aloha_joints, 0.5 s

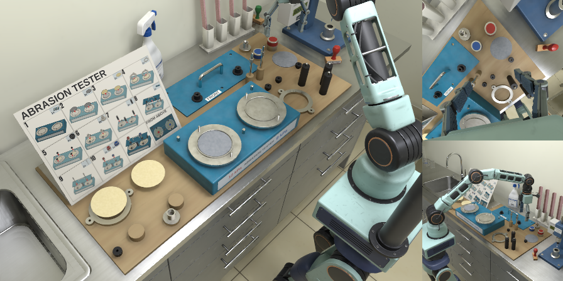R joints 17 46 -20 58 15 79 -5, 581 -286 195, -2 2 -100, -50 -86 -1, 112. Torso joints 425. Base. Camera -84 734 1002, 45 -46 -76, -70 -71 1
[0.305, 0.806, -0.357, 1.017, 0.265, 1.380, -0.087, 0.81, 0.425, 0.000, 0.000, 0.000]

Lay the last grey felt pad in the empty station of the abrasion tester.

[0.449, 1.082, -0.326, 0.725, 0.295, 1.381, -0.139, 0.81, 0.425, 0.000, 0.000, 0.000]
